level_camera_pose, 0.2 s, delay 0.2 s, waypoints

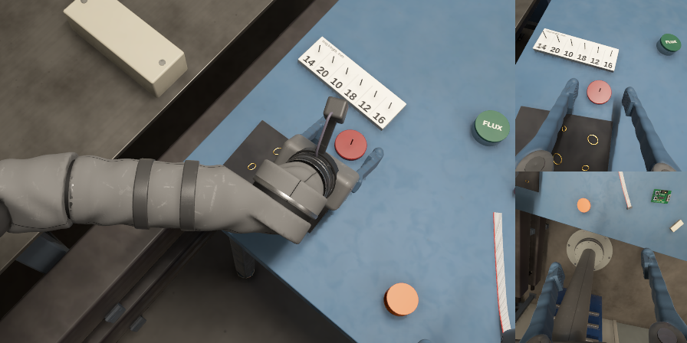R 220 566 0, 0 100 0, 97 0 -24, 124. L 132 798 326, 42 70 57, 80 0 -60, 72. Camera 1653, 0 94 33, 100 0 0
R555641250500600500597500476124 L533700331542570557580500440072

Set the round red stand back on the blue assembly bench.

L527684324542571557580500441072
